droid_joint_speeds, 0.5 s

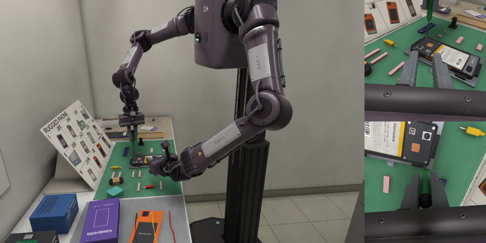R joints 70 39 -109 95 -58 -18 -131, 405 -171 113, 0 0 -100, 100 8 0, 14. L joints 7 36 -62 76 -12 34 -166, 354 6 90, 31 -93 -21, -95 -31 0, 20. Torso joints 935. Base. Camera 504 862 562, -30 -89 -34, -95 32 0

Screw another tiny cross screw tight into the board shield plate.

[-0.02, -0.01, 0.00, -0.03, 0.01, 0.00, 0.01, 1.00, 0.00, 0.00, 0.00, 0.00, 0.00, 0.00, 0.00, 0.82, 0.000, 0.000, 0.000, 0.000]
